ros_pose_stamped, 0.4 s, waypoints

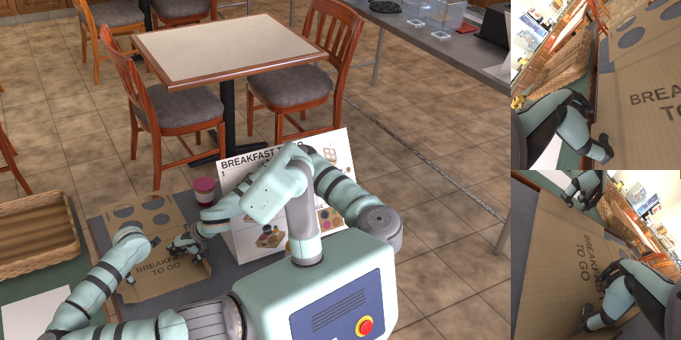R 506 111 780, 0 0 -100, 79 61 0, 28, tips 13 11 90, 13 68 91, 5 37 62. L 510 296 804, -8 -4 -100, -88 -48 9, 26, tips 13 -11 91, 14 -62 90, 5 -37 63. Base. Camera -445 483 1853, 68 -43 -60, -53 -85 1
right_pose: {position: {x: 0.5063, y: 0.1111, z: 0.7798}, orientation: {x: -0.443, y: -0.897, z: -0.002, w: 0.001}}
right_gripper: {position: 0.0284}
right_thumb: {thumb_x: 0.0126, thumb_y: 0.0112, thumb_z: 0.0905}
right_index: {index_x: 0.0131, index_y: 0.0676, index_z: 0.0912}
right_middle: {middle_x: 0.0049, middle_y: 0.0367, middle_z: 0.0623}
left_pose: {position: {x: 0.5103, y: 0.2965, z: 0.8037}, orientation: {x: 0.859, y: -0.511, z: -0.021, w: 0.038}}
left_gripper: {position: 0.0261}
left_thumb: {thumb_x: 0.0130, thumb_y: -0.0107, thumb_z: 0.0907}
left_index: {index_x: 0.0143, index_y: -0.0620, index_z: 0.0899}
left_middle: {middle_x: 0.0051, middle_y: -0.0369, middle_z: 0.0627}
base: {forward: 0.0000, left: 0.0000, turn_left: 0.000}

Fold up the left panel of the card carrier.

right_pose: {position: {x: 0.5065, y: 0.1104, z: 0.7730}, orientation: {x: -0.439, y: -0.899, z: 0.000, w: 0.000}}
right_gripper: {position: 0.0285}
right_thumb: {thumb_x: 0.0146, thumb_y: 0.0112, thumb_z: 0.0915}
right_index: {index_x: 0.0130, index_y: 0.0679, index_z: 0.0923}
right_middle: {middle_x: 0.0049, middle_y: 0.0360, middle_z: 0.0623}
left_pose: {position: {x: 0.5114, y: 0.2998, z: 0.7827}, orientation: {x: 0.858, y: -0.511, z: -0.025, w: 0.035}}
left_gripper: {position: 0.0285}
left_thumb: {thumb_x: 0.0129, thumb_y: -0.0106, thumb_z: 0.0907}
left_index: {index_x: 0.0133, index_y: -0.0670, index_z: 0.0914}
left_middle: {middle_x: 0.0049, middle_y: -0.0369, middle_z: 0.0622}
base: {forward: 0.0000, left: 0.0005, turn_left: 0.001}
